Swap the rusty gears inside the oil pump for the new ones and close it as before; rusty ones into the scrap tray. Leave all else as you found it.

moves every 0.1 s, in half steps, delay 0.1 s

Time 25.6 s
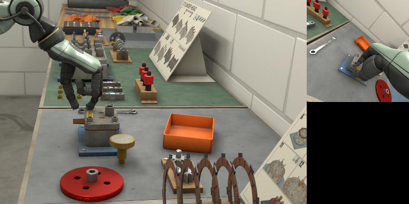C518 R461590517501600500599499514009t518538648i520581651m508553590r486548580e350555495

R484502538i501493499
R481500536i501491499
R519500522i501491498
R560500510i500498500
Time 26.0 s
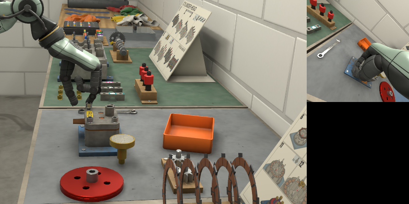C518 R461590524500600500599500514006t520538648i521573650m508552590r486548580e352555494

R552502494i500502500
R518502479
R503498470
R504496468t496500500
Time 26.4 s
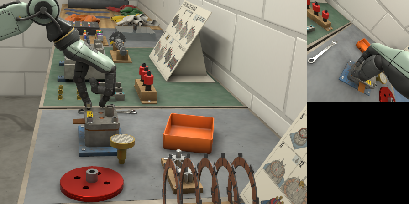C518 R467590521500600500599500515008t527536649i521574650m508552590r486548580e357556496

R515498464t492500500
R516502462t489503499
R483502470t489510498
R444502485
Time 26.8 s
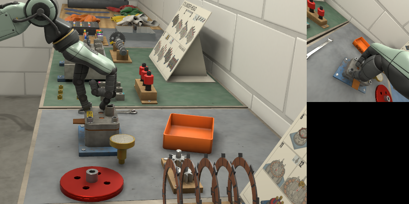C518 R468590514500600500599500514008t517537649i521574650m508553590r486548580e356556496

R450498507t501501500
R479498524t503499500
R494500531
R493504532
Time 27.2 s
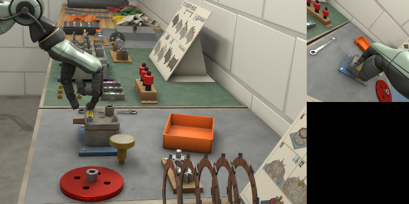C518 R461590517501600500599499514010t518538648i520581651m508553590r486548580e350555495

R483504532t501500500i501492499
R481500531i501491499
R520500523i501492499
R560500513i500498499
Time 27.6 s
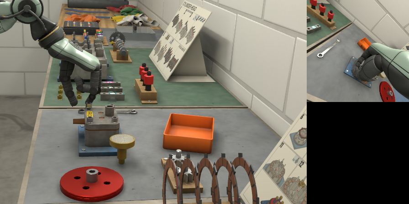C518 R461590524500600500599500514006t519538648i521573650m508552590r486548580e352556494

R552500494i500502500
R518500479
R502498471
R503498467
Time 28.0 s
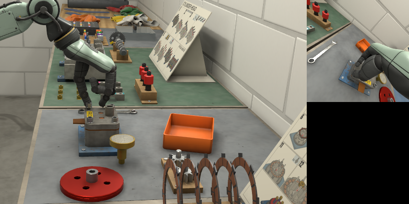C518 R468590521499600500599501515008t525537649i521574650m508552590r486548580e357556496

R515500464t493501500
R521502466t490505499
R500500477t493509498
R468500489t499504499
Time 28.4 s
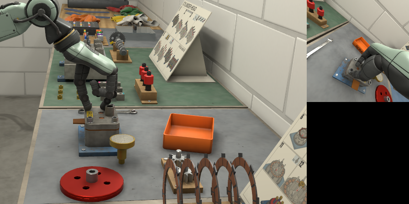C518 R469590515500600500599500514007t517538649i521574650m508553590r486548580e357556496

R467498497t502500500
hold
Rt502499500
hold
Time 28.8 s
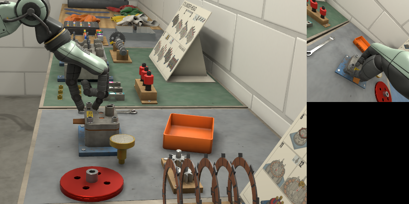C518 R465590514500600500599500514007t519538649i521574650m508553590r486548580e353556496

hold
hold
hold
hold
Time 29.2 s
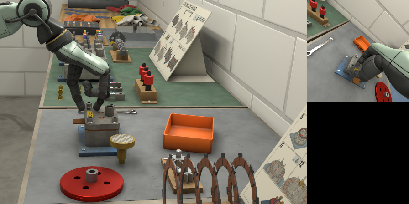C518 R465590514500600500599500515007t519538648i521574650m508553590r486548580e354556496

R499500504501492498500
R498500513501484496500
R494498521502478494500
R493496522503474492500
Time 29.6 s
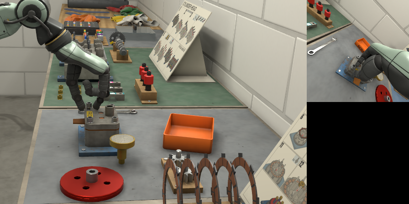C518 R464590517503600501597497525007t519538648i521574650m508553590r486548580e352556495

R496498515503478492500
R498500506502484494500
hold
R500500500500496500500
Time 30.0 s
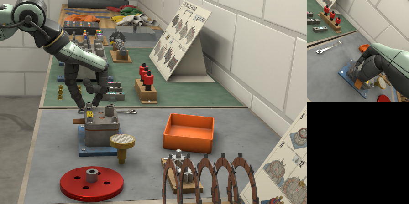C518 R464590519507600503593493537007t519538648i521574650m508553590r486548580e351555496

hold
hold
Rt501501500i500499500
Rt500504500i500496500
hold
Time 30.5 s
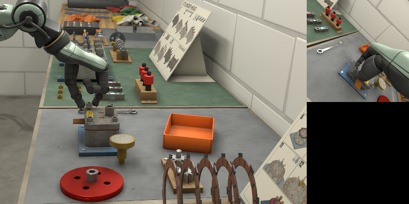C518 R464590519506600502592493537004t519540648i521572650m508552590r486548580e351555496

Rt500504500i500496500
Rt500504500i500495500
Rt500501499i500498499
Rt501505498i501494498m500500498r500500498
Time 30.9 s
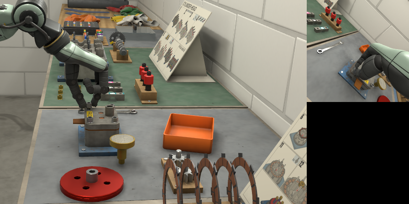C518 R464589519506600502592493537001t519541649i521570651m508552590r486548580e351555496

Rt501510497i501491496m500499496r500500496
Ri501490497
R500496500t501510497m500500496r500500496
R500494500m500500496r500500497
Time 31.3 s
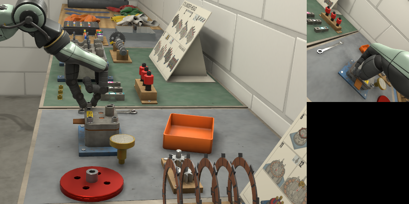C518 R464589519506600502592493537000t519542648i522569650m508552586r486548575e351555496

Ri502490497m500500496r500500497
R500498500m500500496r500501497
hold
R502496501m500500496r500501497
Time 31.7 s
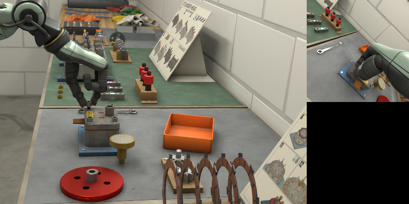C518 R464589519506600502592493537000t519542648i522569650m508552581r486549572e351555496

R502482504
R508470513500502500500m500500497r500501497
R523478540500508500500
R539492565500512500500m500501498r500501498
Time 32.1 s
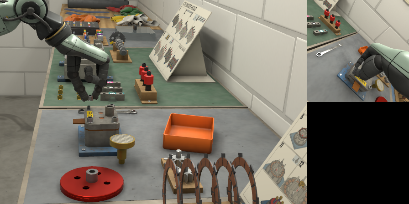C518 R466584523507600502593493535000t519542648i522569650m508552577r486550568e355556496

R548508579500514500500
R550518586500516500500
R549524585501516498500
R548528582501516498500
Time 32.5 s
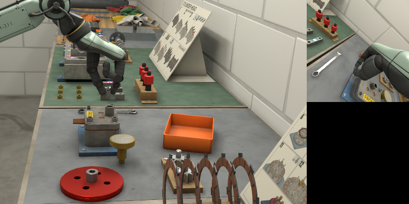C518 R477588541506600501597493524000t519542648i522569650m508553576r486551567e368555499

R546536578501514498500
R541548569501512498500
R523566542500508500500
R510576517
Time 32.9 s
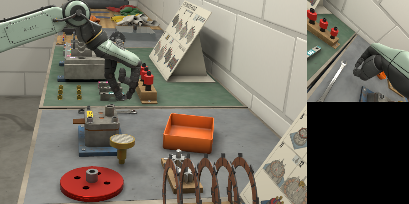C518 R486598555506600500599494515000t519542648i522569650m508553576r486551567e377554506

R502562501t503509498m500501500r500501500
R500540497
R498520496
R498508499501500498500
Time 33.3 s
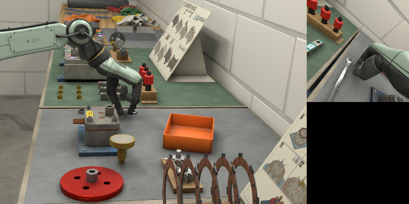C518 R486608555507600501599493515001t520542648i522569650m508554576r486552567e377554506

hold
hold
Rt501507498i501493498
Rt500502499i500498499
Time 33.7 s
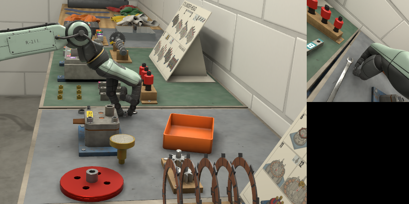C518 R486608555507600501599493515000t520542648i522569650m508554576r486552567e377554506

Rt500499500i500501500
hold
Rt500498500
Ri500500499
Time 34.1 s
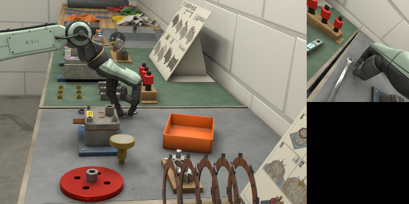C518 R486608555507600501599493515002t520542648i522571650m508554576r486552567e377554506

Rt500496500i500502499
Rt500496501
R500496500t500495501
R500472500i500501501
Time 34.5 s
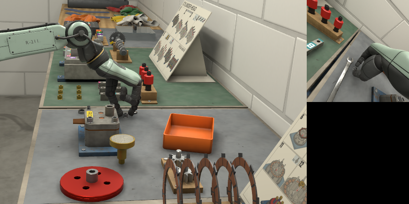C518 R486608555507600501599493515006t520538648i522573649m508554576r486552567e377554506

R501444496t500498500m500499502r500499502
R500422480t500501500i499501501m500501504r500498506
R499418459500500503500m500500506r500497508
R499434429m500497507r500498508
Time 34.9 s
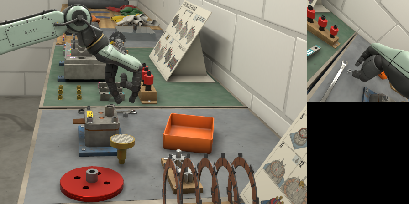C518 R486591549507600501599493515008t520537649i521575651m508554581r486549574e377554505

R497454405499500504500m500498508r500499506
R495466394t499500500r500500504
R496468392498500503500m500501504
R496474392496500505500m500501503
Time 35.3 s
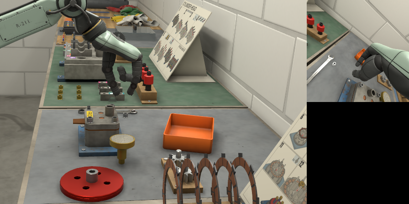C518 R485584529505600501599495515007t520538649i521575651m508552588r486549579e373555500

R496480392499500504500
R496488392499500504500
R496498392
R496516399498502503500
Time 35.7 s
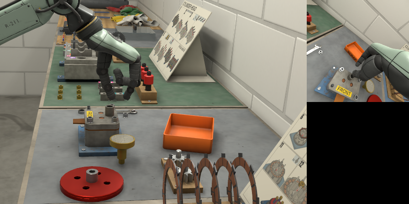C518 R483581506502600501599498515007t519538649i521575651m508553590r486549579e373555496

R496532416498502503500
R499540452498500503500
R500540483
R500526497
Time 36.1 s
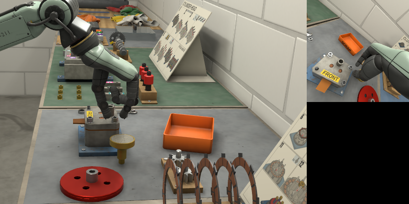C518 R483589493500600500599500515007t519538649i521575651m508553590r486549579e372555495

hold
hold
hold
R484500498
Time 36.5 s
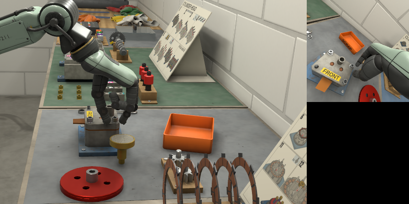C518 R483590494500600500599500515007t519538649i521575651m508553590r486549579e371555495

R471500498
R480500510
R495500524
R497500530
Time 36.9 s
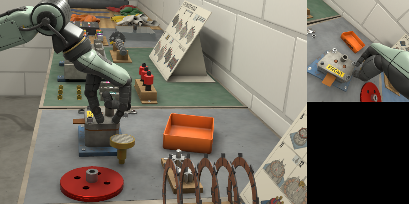C518 R479590495500600499599500514007t519538649i521575651m508553590r486549579e367555495

R492500537i500500499
R484502541i501495498
R484502538i501490498
R518500526i501489498
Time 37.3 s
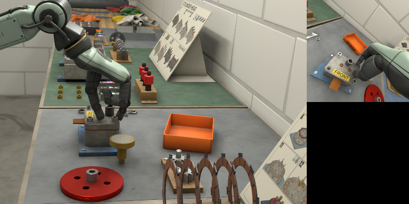C518 R477590502500600500599500515009t519537649i521577650m508553590r486549579e365556496

R557500511i501495499
R552500491i500501500
R520502477
R502500471
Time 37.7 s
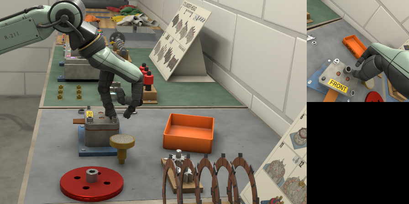C518 R486590502499600500599501515008t523537649i521574650m508553590r486549579e373555496

R504498468
R515500464t493501499
R516502462t489503499
R483502467t488509498
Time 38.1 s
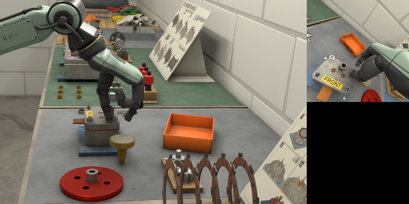C518 R486590495500600500599500515013t521532650i521574650m508553590r486549579e375555495

R445500483t494509498
R450498507t501502500
R479498524t503499500
R496500532t504498501
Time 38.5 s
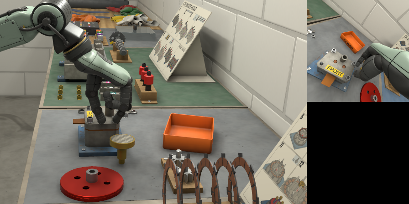C518 R478590495501600499599499514007t518539648i521576650m508553590r486549579e367555495

R495502536
R484504541i501494499
R482502537i501490499
R518500526i501490499
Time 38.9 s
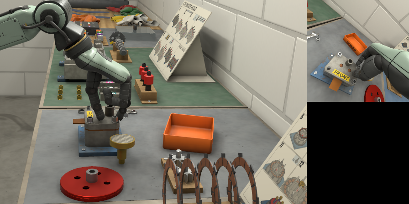C518 R477590502500600500599500515009t519537649i520577651m508553590r486549579e365556496

R557500511
R552500491i500501500
R520502477
R502500471
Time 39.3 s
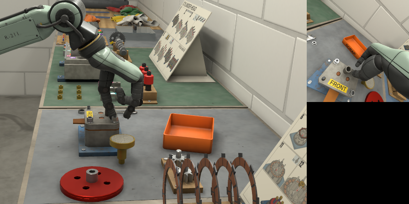C518 R486590502499600500599501515007t523537649i521573650m508553590r486549579e373555496

R504498468t496501499
R515498464t492501499i500501500
R516500462t489503499
R483500467t489510498
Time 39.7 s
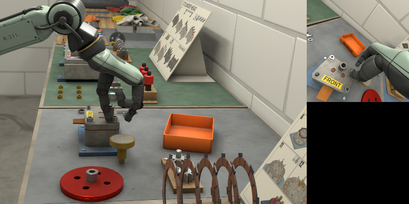C518 R487590495500600500599500515012t520533649i521575650m508553590r486549579e375555495

R444502485
R450498510t501501500
R479498527t503499500
R495500529
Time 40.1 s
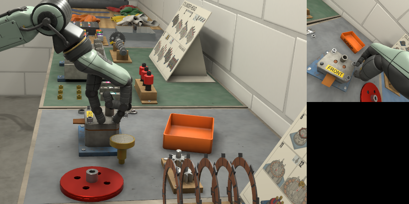C518 R478590495501600499599499514008t518538648i520578651m508553590r486549579e367555495

R495504534t502499500
R484504538i501492498
R482500537i502490498
R518498526i501489497
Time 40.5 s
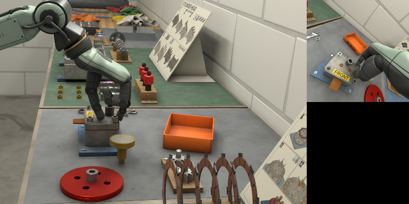C518 R477590502500600500599500515009t519537648i521577650m508553590r486549579e365556496

R557500511i501495499
R552502491i500501500
R520502477i499503501
R502500471
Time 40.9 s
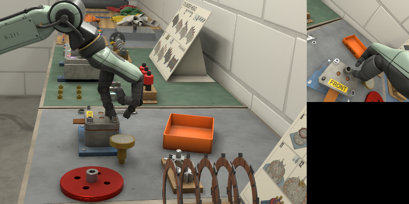C518 R486590502499600500599501515007t523537649i521573649m508553590r486549579e373555496

R504498468t496501500
R515498464t492501500
R516500462t489503499
R483502470t489510498
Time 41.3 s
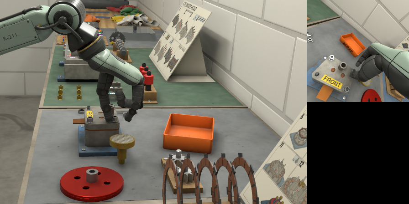C518 R487590495500600500599500515012t519533650i521574650m508553590r486549579e375555495

R442502487t496507498
R450498507t502501500
R481496526
R497500530
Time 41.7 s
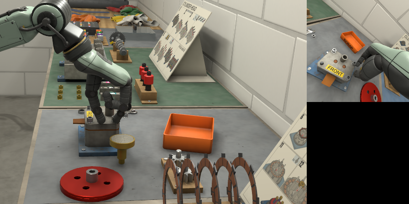C518 R478590495501600499599499514008t518539648i520577651m508553590r486549579e367555495

R496504535
R485504539t501499500i501493499
R482500537i502490498
R516498525i502490498
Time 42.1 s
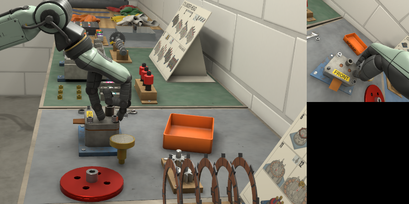C518 R477590502500600500599500515008t519538649i521577651m508553590r486549579e365556496

R556500512
R552502491i499501500
R520504477i499503501
R502500471
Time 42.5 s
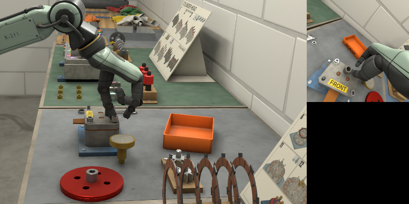C518 R486590502499600500599501515007t523537649i521573650m508553590r486549579e373555496

R504498468
R515498464t492501500
R519500462t489504499
R499500472t489510498
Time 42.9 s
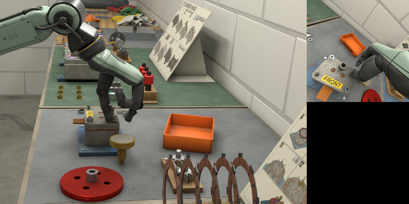C518 R487590495500600500599500515012t519533650i521575650m508553590r486549579e375554495

R471500488
R468498499t501501500
Rt503499500
R498500499
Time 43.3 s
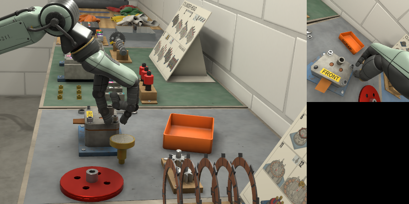C518 R482590494500600500599500515006t517539648i521575650m508553590r486549579e371555495

Rt502499500
hold
hold
hold
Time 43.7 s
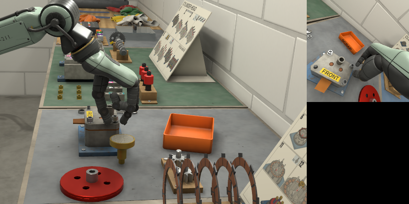C518 R483590494500600500599500515007t519538648i521575650m508553590r486549579e371555495

hold
R484500498
R472502497
R480500510
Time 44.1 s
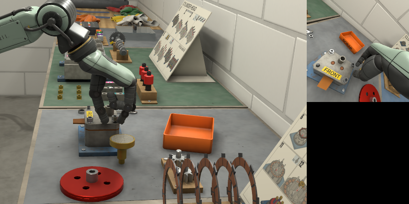C518 R479590493500600500599500515007t519538648i521575650m508553590r486549579e368555495

R493498525
R497500530
R492502534
R482502537i501493498
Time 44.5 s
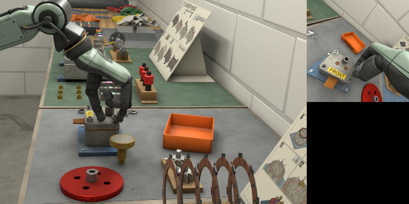C518 R479590498500600500599500514011t519538648i520583652m508553590r486549579e366556496

R483502532i501490498
R519502524i501489497
R559500512i500497499
R550500493i500501500
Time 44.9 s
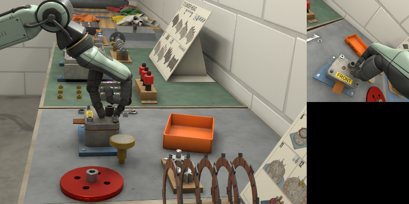C518 R483590504500600500599500515006t519538648i521572649m508553590r486549579e371555496

R520502477i499503501
R502500471
R504498468
R515500464t493501500
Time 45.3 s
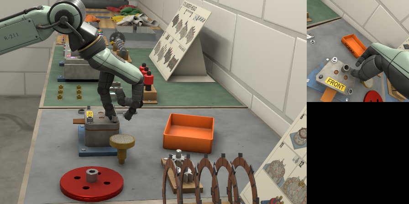C518 R485590500500600500599500515010t528535649i521574650m508553590r486549579e374555495

R516500462t489503499
R483500470t488510498
R444502485t495508498
R450498507t501502500
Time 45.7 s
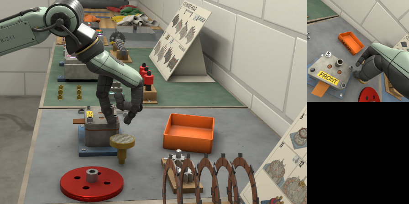C518 R482590493500600500599500515006t516539648i521574650m508553590r486549579e369555495

R479496524t504499500
R495500529
R493504535t502499500
R485504539i501493499
